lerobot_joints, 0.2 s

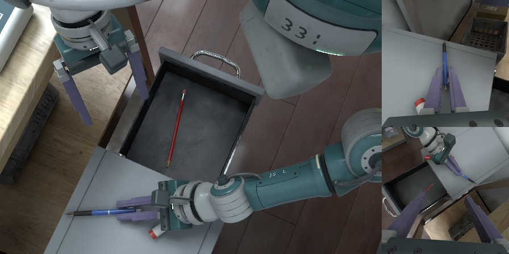R joints -36 90 40 143 -95 67 1, 280 -218 310, 35 27 -90, 78 -62 12, 80. L joints 49 -8 -84 39 -94 14 -37, 423 -166 119, 39 -72 -58, -88 -47 0, 11. Torso joints 400. Camera 388 -40 965, -18 -9 -98, -40 91 -1
{"right_j1.pos": -36.0, "right_j2.pos": 89.7, "right_j3.pos": 39.7, "right_j4.pos": 142.9, "right_j5.pos": -94.8, "right_j6.pos": 67.1, "right_j7.pos": 1.0, "right_grip.pos": 100, "left_j1.pos": 49.0, "left_j2.pos": -7.7, "left_j3.pos": -83.9, "left_j4.pos": 39.2, "left_j5.pos": -93.7, "left_j6.pos": 14.4, "left_j7.pos": -37.3, "left_grip.pos": 14, "t1.pos": 399.6}

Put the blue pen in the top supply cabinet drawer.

{"right_j1.pos": -36.0, "right_j2.pos": 89.7, "right_j3.pos": 39.6, "right_j4.pos": 142.9, "right_j5.pos": -94.8, "right_j6.pos": 67.1, "right_j7.pos": 1.0, "right_grip.pos": 100, "left_j1.pos": 48.9, "left_j2.pos": -5.3, "left_j3.pos": -83.9, "left_j4.pos": 43.5, "left_j5.pos": -94.3, "left_j6.pos": 13.3, "left_j7.pos": -36.3, "left_grip.pos": 0, "t1.pos": 399.6}
